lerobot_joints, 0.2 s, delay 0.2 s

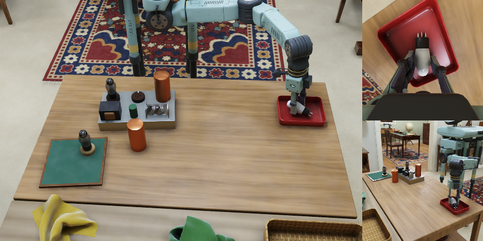R joints -84 96 81 74 92 94 135, 666 470 36, 9 12 -99, 82 -58 0, 36. Torso joints 549. Base. Camera 1691 27 1081, -69 2 -73, 6 100 -3
{"j1.pos": -83.6, "j2.pos": 96.5, "j3.pos": 81.3, "j4.pos": 74.0, "j5.pos": 92.2, "j6.pos": 93.9, "j7.pos": 134.8, "grip.pos": 30, "t1.pos": 548.6, "forward.pos": 0.0, "left.pos": 0.0, "turn_left.pos": 0.0}

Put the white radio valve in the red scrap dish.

{"j1.pos": -82.3, "j2.pos": 96.2, "j3.pos": 81.8, "j4.pos": 71.3, "j5.pos": 91.1, "j6.pos": 95.3, "j7.pos": 136.1, "grip.pos": 47, "t1.pos": 548.5, "forward.pos": -0.2, "left.pos": 0.1, "turn_left.pos": 0.0}
